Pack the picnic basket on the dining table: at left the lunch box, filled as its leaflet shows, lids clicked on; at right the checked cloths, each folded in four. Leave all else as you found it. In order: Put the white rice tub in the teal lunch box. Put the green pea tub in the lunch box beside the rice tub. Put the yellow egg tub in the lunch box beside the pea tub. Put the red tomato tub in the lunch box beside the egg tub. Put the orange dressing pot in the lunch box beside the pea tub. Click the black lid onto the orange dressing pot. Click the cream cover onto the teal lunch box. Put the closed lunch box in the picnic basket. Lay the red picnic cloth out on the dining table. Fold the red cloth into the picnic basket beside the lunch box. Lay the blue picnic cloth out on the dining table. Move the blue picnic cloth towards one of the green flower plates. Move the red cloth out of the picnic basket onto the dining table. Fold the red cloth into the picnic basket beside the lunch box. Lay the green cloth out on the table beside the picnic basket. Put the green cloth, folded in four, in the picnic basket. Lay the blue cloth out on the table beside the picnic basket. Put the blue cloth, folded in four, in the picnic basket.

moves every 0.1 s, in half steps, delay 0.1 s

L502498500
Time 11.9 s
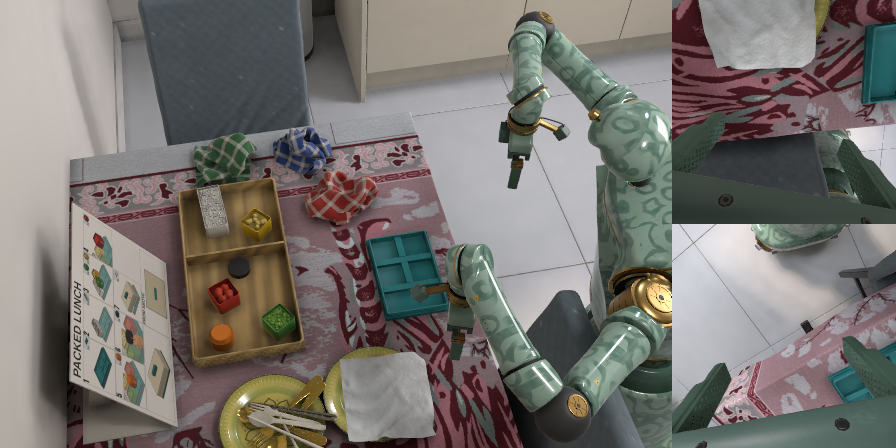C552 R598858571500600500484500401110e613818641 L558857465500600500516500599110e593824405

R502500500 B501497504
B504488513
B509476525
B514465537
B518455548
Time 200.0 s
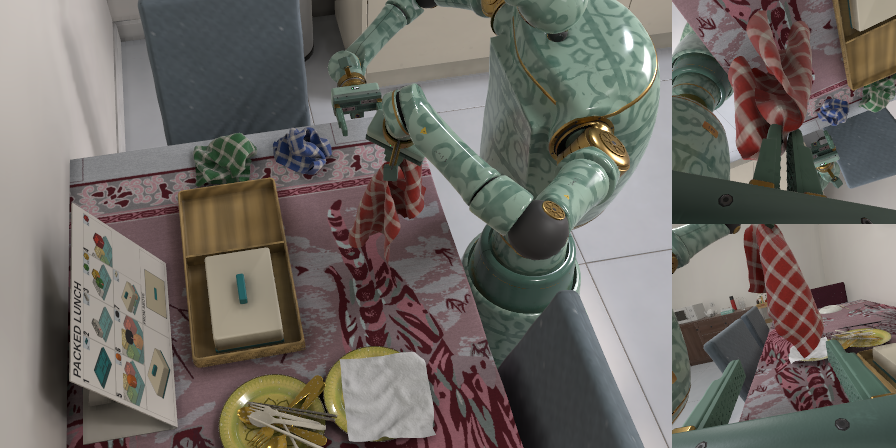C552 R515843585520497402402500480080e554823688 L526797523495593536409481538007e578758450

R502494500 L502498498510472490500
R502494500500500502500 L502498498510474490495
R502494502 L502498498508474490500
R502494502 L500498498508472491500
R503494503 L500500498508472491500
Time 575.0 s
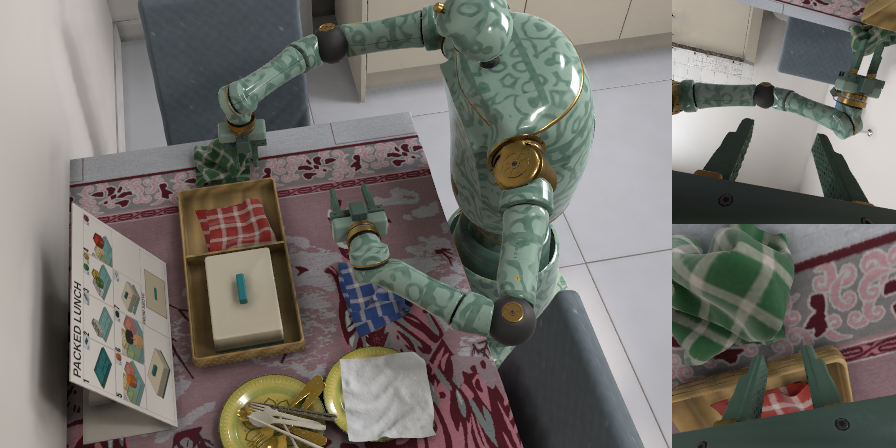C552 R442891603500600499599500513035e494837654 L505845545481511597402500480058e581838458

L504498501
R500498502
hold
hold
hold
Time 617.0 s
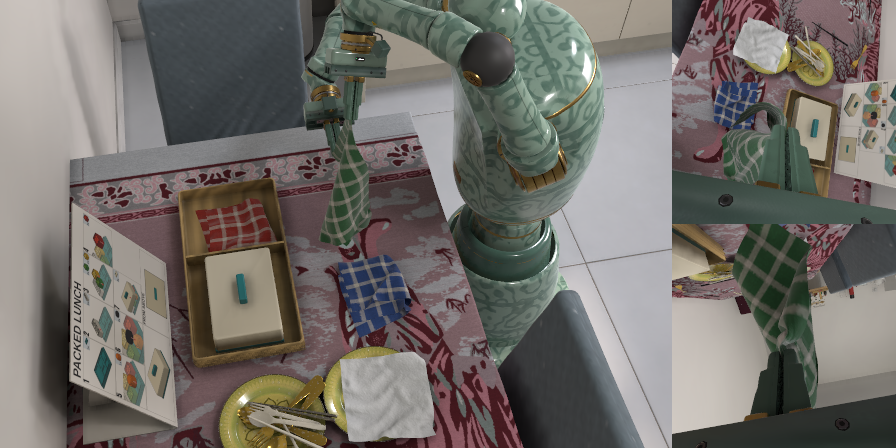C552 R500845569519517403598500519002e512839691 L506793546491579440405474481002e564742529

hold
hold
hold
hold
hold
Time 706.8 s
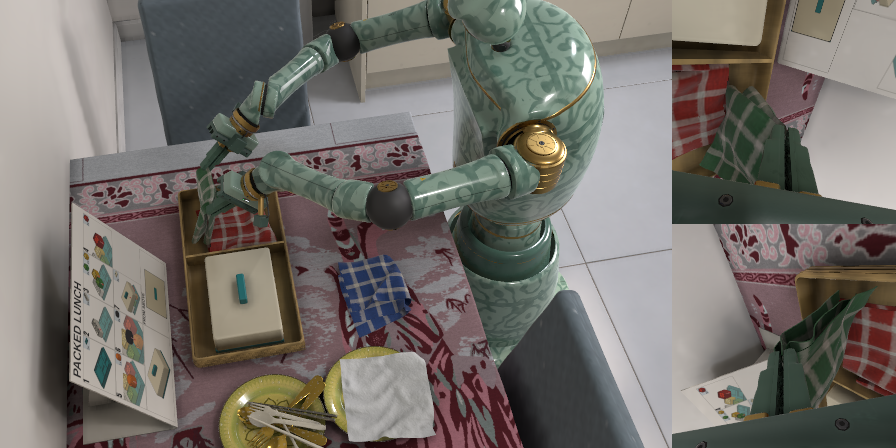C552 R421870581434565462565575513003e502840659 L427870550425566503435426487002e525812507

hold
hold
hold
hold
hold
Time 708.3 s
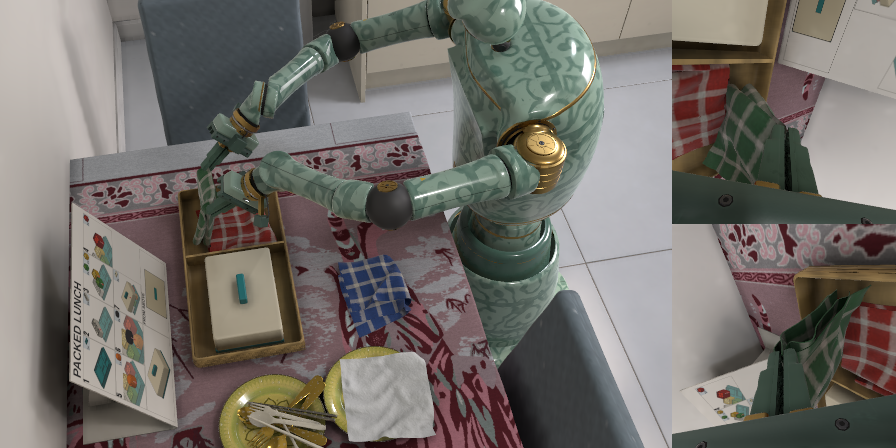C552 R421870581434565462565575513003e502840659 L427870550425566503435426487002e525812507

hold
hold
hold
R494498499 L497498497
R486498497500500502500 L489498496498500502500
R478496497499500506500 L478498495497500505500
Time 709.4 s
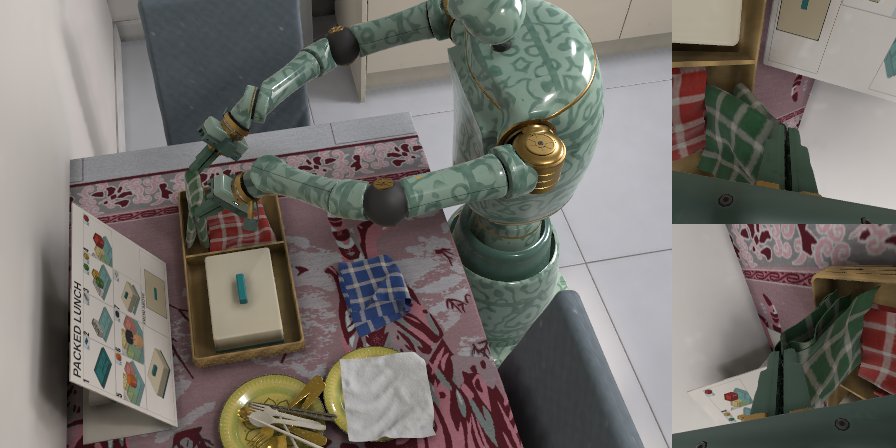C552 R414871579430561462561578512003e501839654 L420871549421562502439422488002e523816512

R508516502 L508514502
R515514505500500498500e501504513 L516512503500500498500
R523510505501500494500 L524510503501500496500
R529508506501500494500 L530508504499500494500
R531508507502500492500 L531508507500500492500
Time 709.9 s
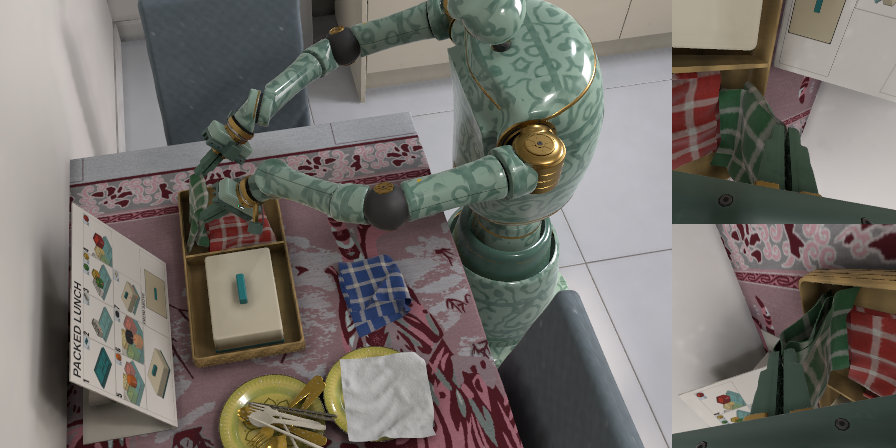C552 R418875580432562462563577513003e502841657 L424875550423563502437423488002e524817509

R531508507502500492500 L531508507502500492500
R529510508502500492500 L529508506502500492500
R529512506501500494500 L527512506501500494500
R525516505503500495500 L525516505501500494500
R523520505501500494500 L523520505501500494500
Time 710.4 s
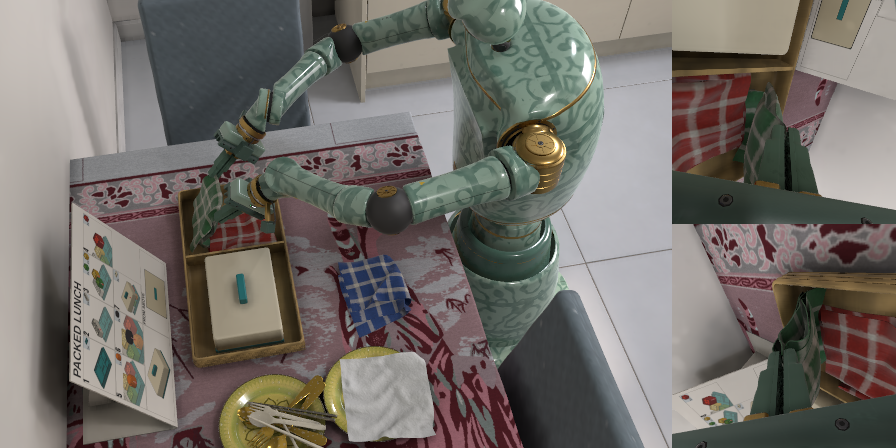C552 R426878582436567462568572514003e503843661 L432878551427568503432428487002e525816506

R518516504501500496500 L520518504501500496500
R514512503501500496500 L514512503500500498500
L508506502500500498500
hold
hold
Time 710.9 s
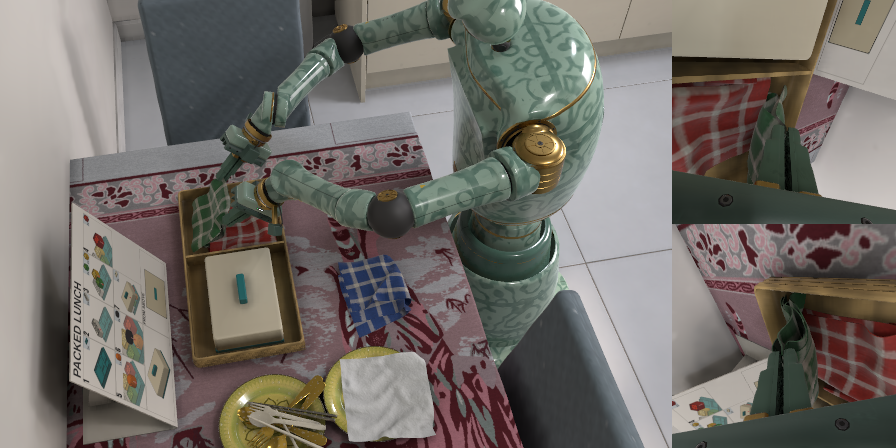C552 R429881582438569463570570514003e504845662 L435882552429570503430430486002e526817505

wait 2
R504496501 L502494498
R506490501 L506488501500500498500
R510484502500500498500 L510482502e500480498
R512480502501500496500 L510480502500500498500
R512480502 L512480502501502496500
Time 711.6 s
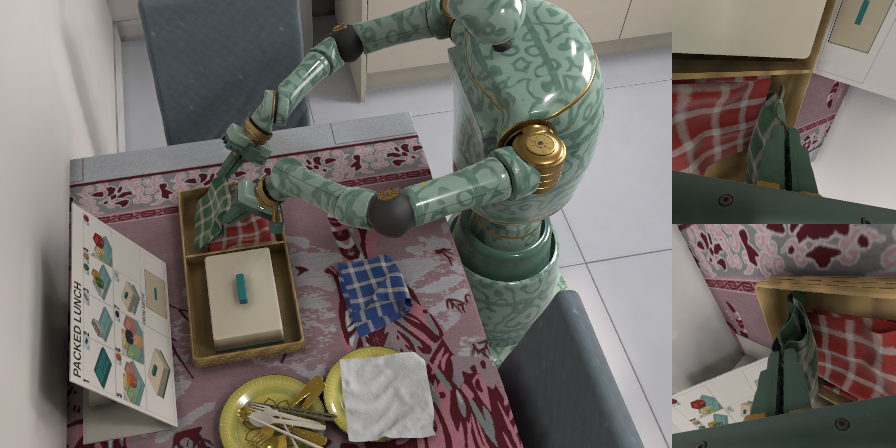C552 R430879582438569463570570514003e504843663 L436879552429571503430430486002e526814505

R514482503501500496500 L514482503
R516484503 L516482503501500496500
R518486504501500496500 L518484504
R516490503 L514488503500500498500
R512492502 L512494502500500498500
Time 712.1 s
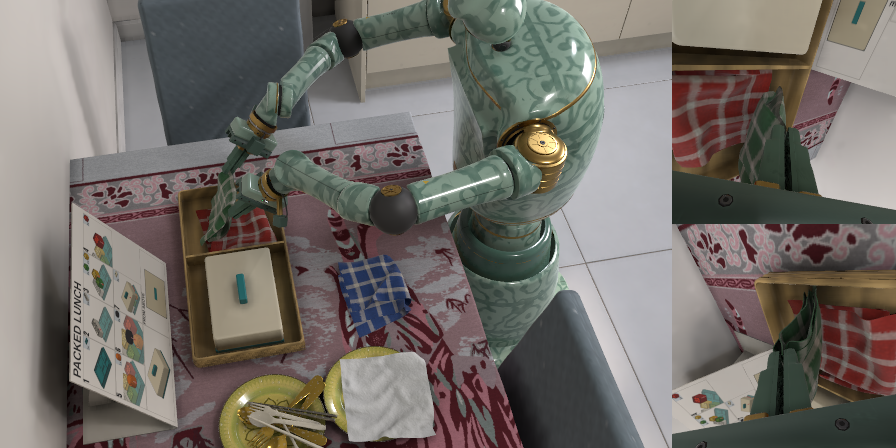C552 R434875583440571463572568514003e504842666 L440875553431572504428432486002e527810502

hold
R502498500500500498500
R502498500
hold
hold
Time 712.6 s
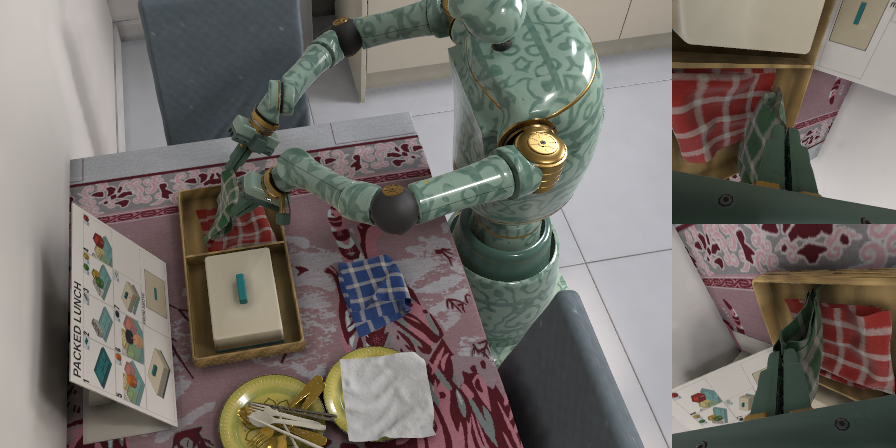C552 R435875583441572463573567515003e504842666 L441874553432573504427433485002e527810502

hold
hold
R498494500 L498494500
R494490499500502502500 L496490499
R490484498 L492484498498500502500
R488480498500500502500 L488480498
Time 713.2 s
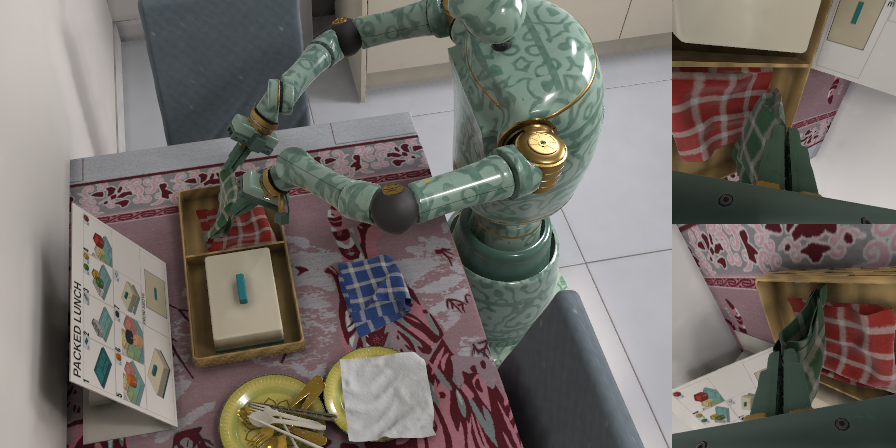C552 R433873583440572464572568514003e503841665 L439873553432573504428433486002e527809503

R482478496499500504500 L482478496499500504500
R477476495499500506500 L477478495499500506500
R471478494498500508500 L471482494498500508500
R467482493498500510500 L467484493498500510500
R465488493498500510500 L463488492498500510500
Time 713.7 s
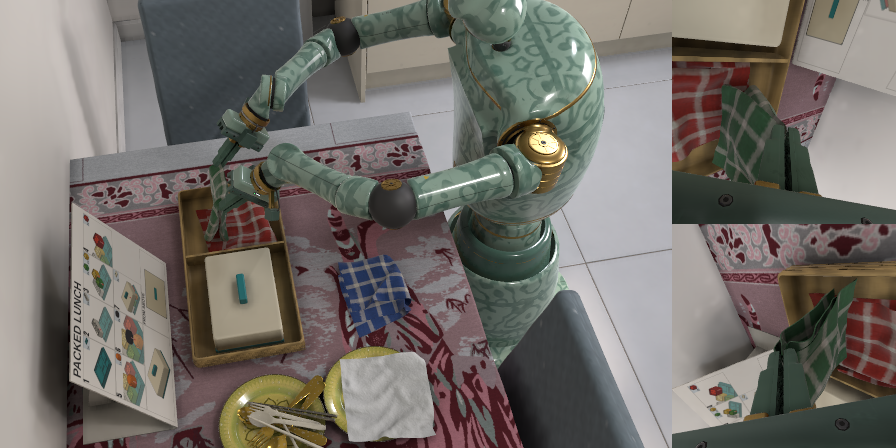C552 R425867582436567463568572513003e502839662 L431868551427569503432428487002e526809505

R461492492498500510500 L461490490498500510500
R460496494498502510500 L461494490498500510500
R463496492498502510500 L463498492498500510500
R465498493498500510500 L465500493498500510500
R467500493498500508500 L467498491498500510500
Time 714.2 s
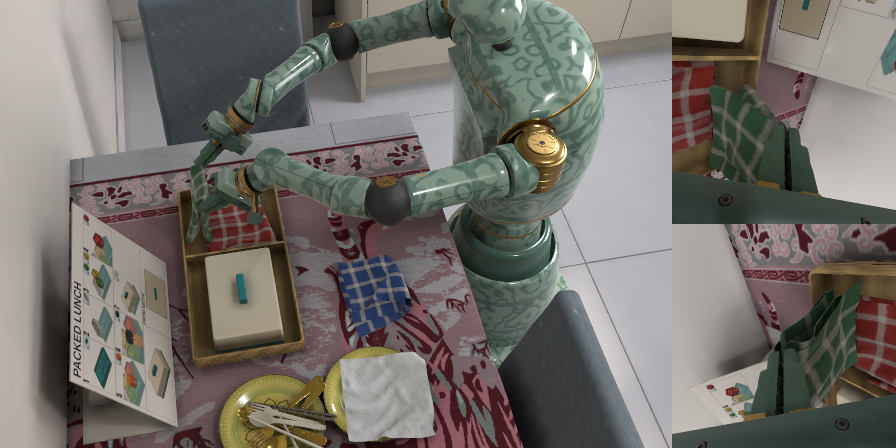C552 R416867580431562462562577512003e501837655 L422867550422563502437423488002e524813510

R468500495499500506500 L469500491498500508500
R470500496499500506500 L469500493499500506500
R474500497499502506500 L475500495499500506500
R480502496499502506500 L481500494
R486500497 L485500495497500503500
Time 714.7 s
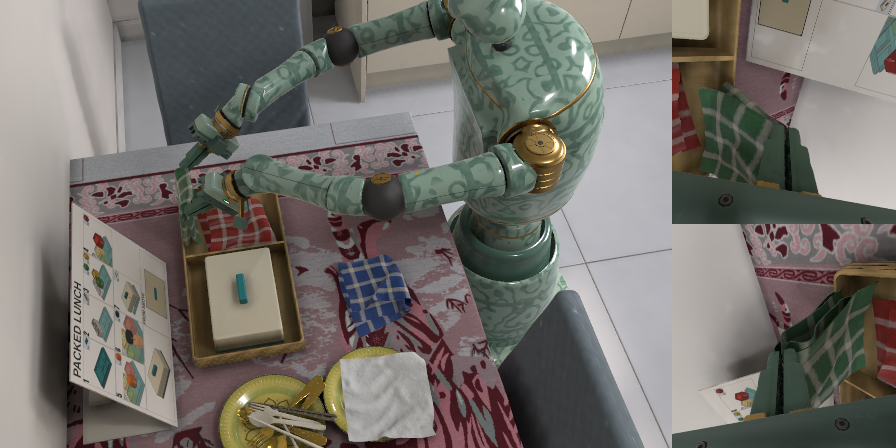C552 R408867578428558462559580512003e500836649 L414867548419559502441420488002e522817516

R490500498500500502500 L490500498
L496498499
hold
hold
hold
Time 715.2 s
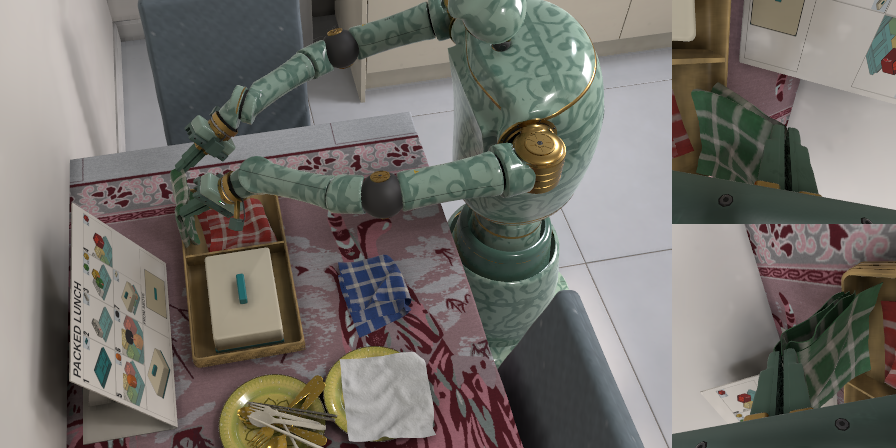C552 R407868578428557461558581512003e500836648 L413868548419558501442419489002e522818518

R500498502
hold
hold
hold
hold
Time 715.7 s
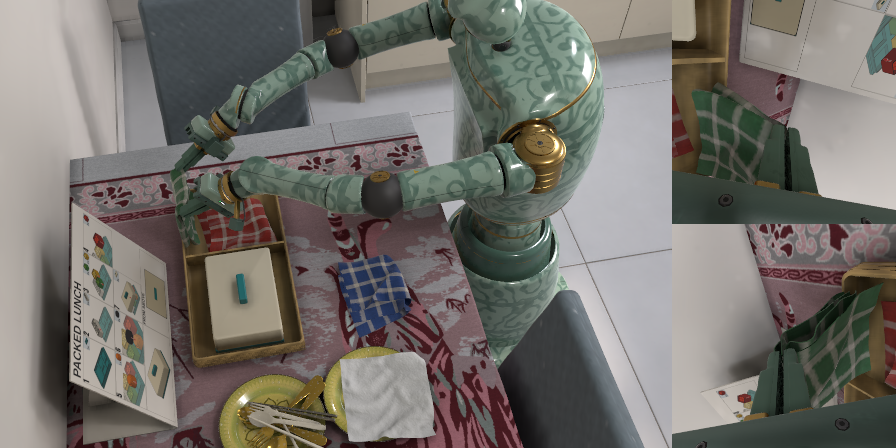C552 R406867578428557461558581511003e500835647 L413868548419558501442419489002e522818518

hold
hold
hold
hold
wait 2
R504502501 L502504500500500502500
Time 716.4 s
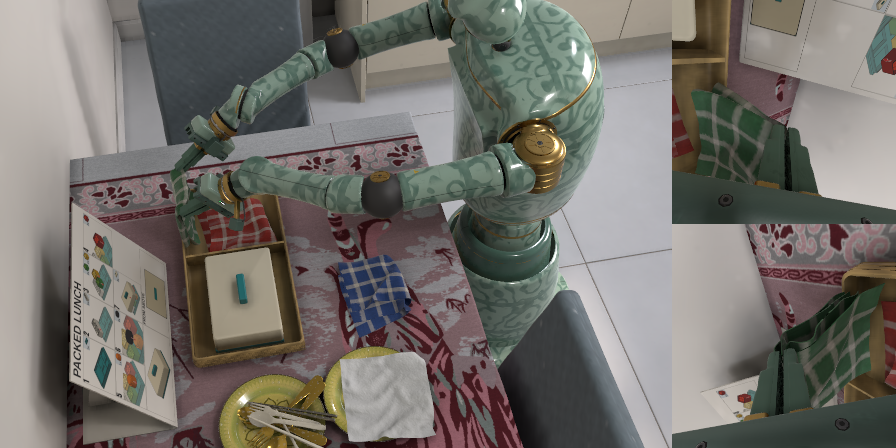C552 R406867578428557461558581512003e500835647 L413868548419558501442419489002e522818518

R504508501 L504508501
R505514503 L506514501
R508516502 L508514500502500500500
R514514503 L514514501
R518510504500500498500 L518512504500500498500
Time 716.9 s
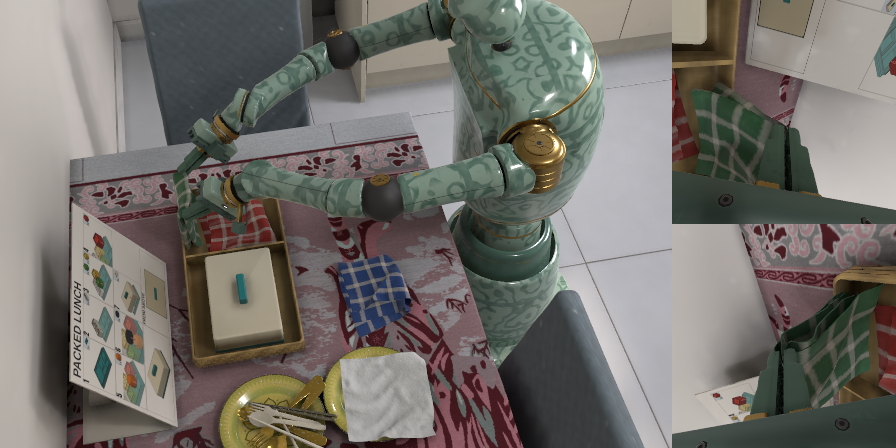C552 R408871578428557461558581511003e501838649 L414871548418558502442419488002e522819516

R523506507501500496500 L523508505501500496500
R527504508501500494500 L527502506501500494500
R529504506501500494500 L529502506502500492500
R527502506501500494500 L527502506502500492500
R527504508501500494500 L527504506501500494500
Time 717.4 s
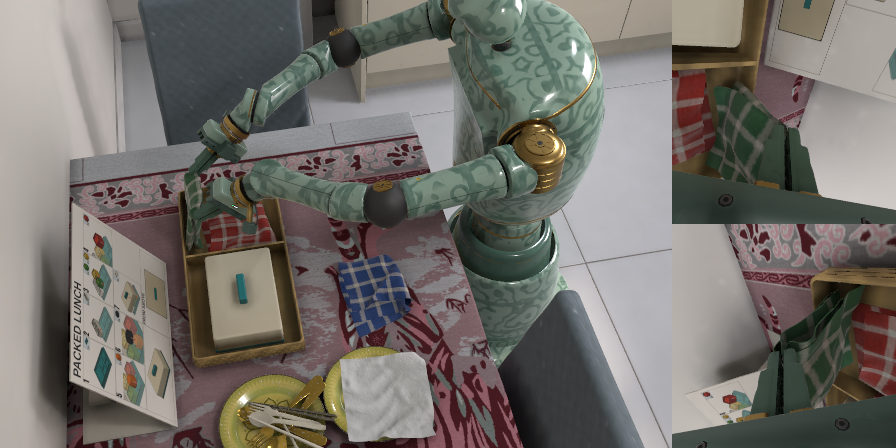C552 R415873580431561462562578512003e502840654 L421873549422562503438422487002e524817511

R529504506502500492500 L529504506501500494500
R527504506501500494500 L529502506499500494500
R527502506501500494500e498498518 L527502506499500494500
R527506506501500494500 L525506505501500494500
R525508505501500494500 L525510505501500494500
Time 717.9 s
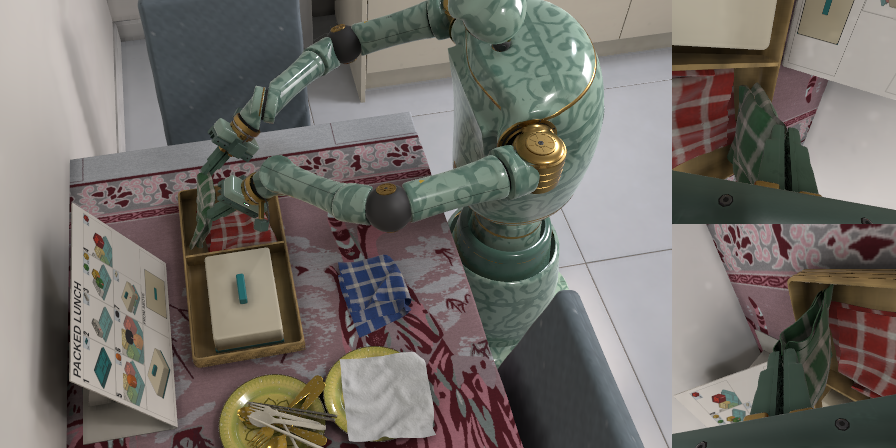C552 R422874581434565462566574513003e502841660 L428874551425566503434426487002e525815507

R523514505501500494500 L525514505501500494500
R522516505501500494500 L522516505501500494500
R518514504 L518514504e500496498
R512510502500500498500 L512510502500500498500
R506504501 L508504502
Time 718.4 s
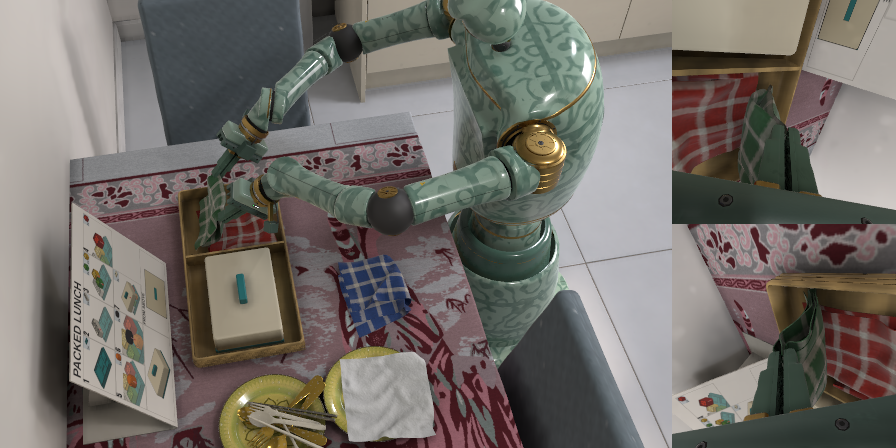C552 R427878582437568463569571513003e504843662 L433878552428569504431429486002e525815506

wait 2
L500498500
hold
R502500500 L502500500
R508504502502500498500 L506504501500500498500
R514510503 L512510502
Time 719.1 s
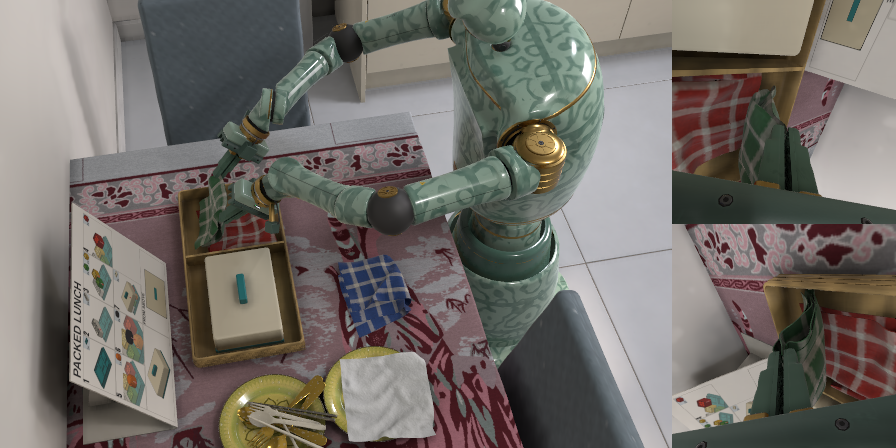C552 R427879582437568463569571513003e504844662 L433879552428569504431429486002e525815506

R520518504501500496500 L520518504499500496500
R523524505501500494500 L525522505499500496500
R525526505501500494500 L527524506501500494500
R527526506501500494500 L527526506501500494500
R527528506502500492500 L527526506501500494500
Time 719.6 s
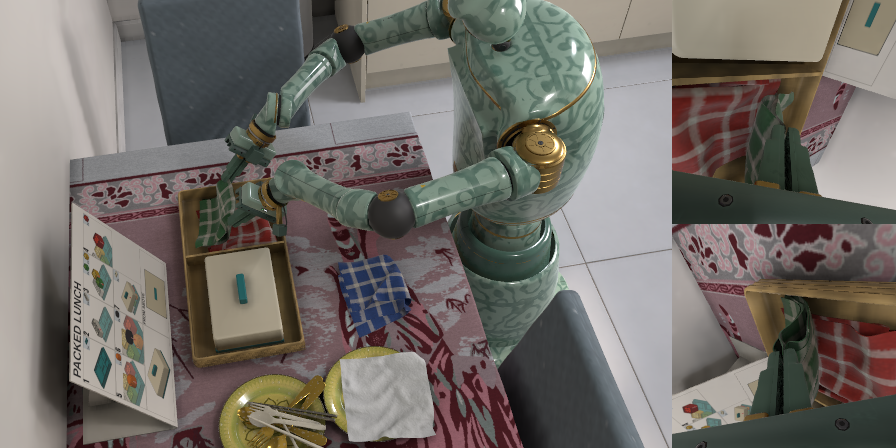C552 R433884583440571464572568514003e505847664 L439884553431572504428432485002e526817504

R527526508502500492500 L527524506501500494500
R527524506502500492500 L527526506502500492500
R527526506501500494500 L527526506502500492500
R525524505501500494500 L525524505500500492500
R523520507502500492500 L525520505500502492500
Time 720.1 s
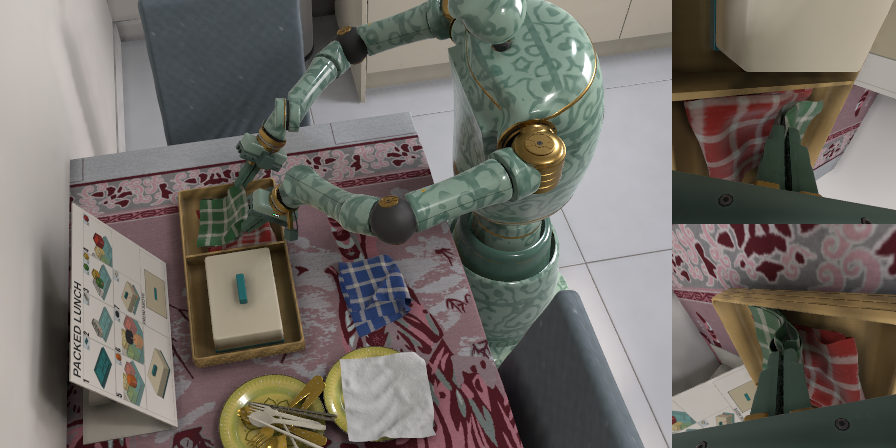C552 R440892585444575464576564515003e508850667 L446892554435576505424437485002e527819503

R523520507502500492500 L525520505502502492500
R523518505501500494500 L522518505501500494500
R520514504501500494500 L518514504501500496500
R514510503 L514510503501500496500
L508504502
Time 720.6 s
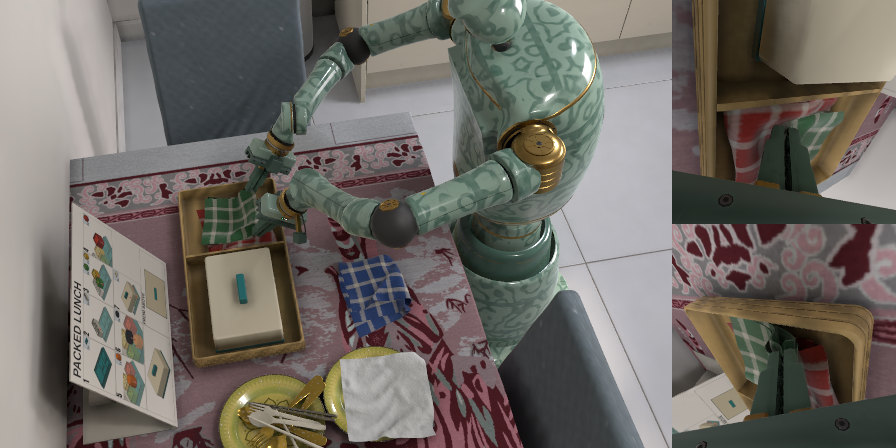C552 R446897586449579465579559516003e509852668 L452897555440580506421441485002e527821502

hold
L502498500
hold
R502500500500500500510 L502498500500500500510
R504500501500500500508 L502500500500500500508
R506498501500500498511 L504500501500500500504
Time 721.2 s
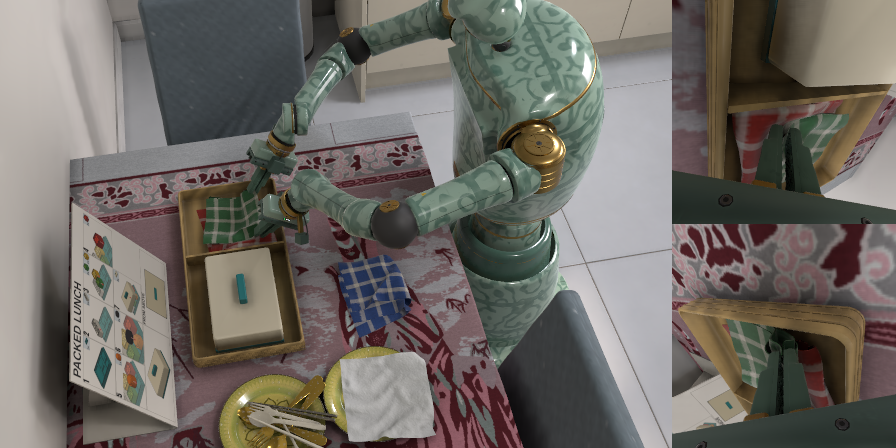C552 R446897586449579465579559516013e509852669 L452897555440580506420442484012e527821502

R508496502 L508498502
R510494502500500500503 L510494502
R514492503 L514490503
R516486503 L518486504500500500504
R518480502501500496500 L520480504500500498500
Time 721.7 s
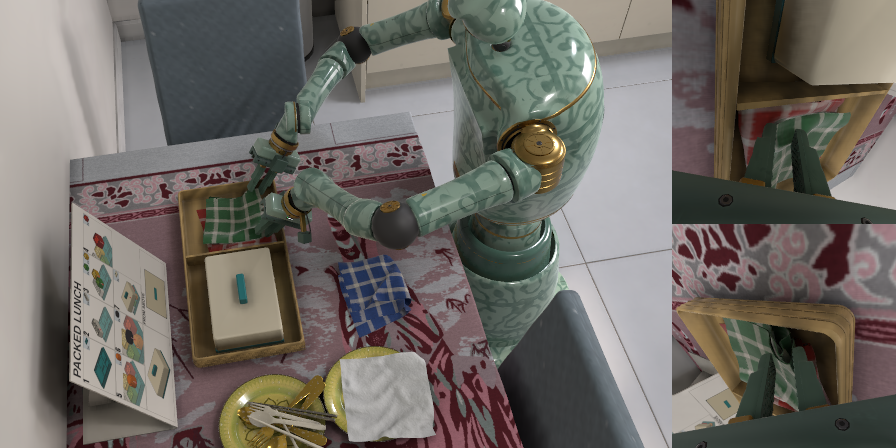C552 R449896586449579465580558516019e509852670 L455896556440580506420442484021e528820500

R522474503501500494504 L522474505501500496500
R527468506501500494500 L527466508503500495500
R533460507504500493500 L533462509502500490504
R538452506502500488500 L537454508502500488500
R540450506503500486500 L539452508503500486500
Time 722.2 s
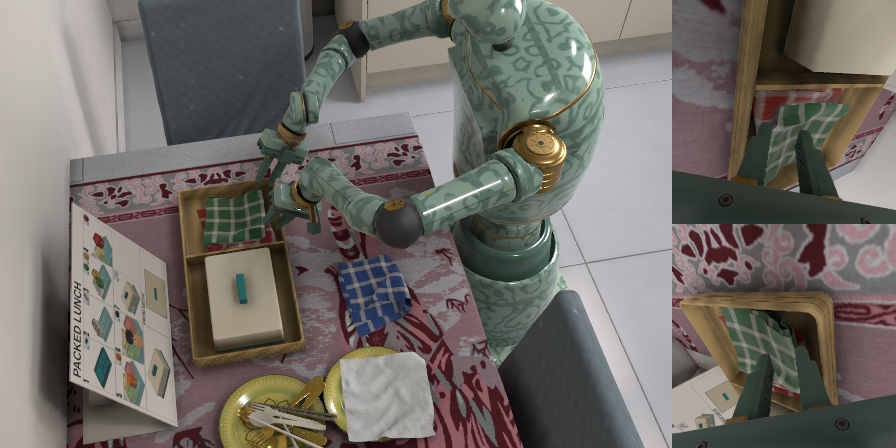C552 R456887588454582467583554517023e508848673 L462887557445583507417446484024e529812497

R533458507502498488500 L533458507502500488500
R523468505502498490500 L523470507502500492500
R512482502 L513484505
hold
L502498500500500498500
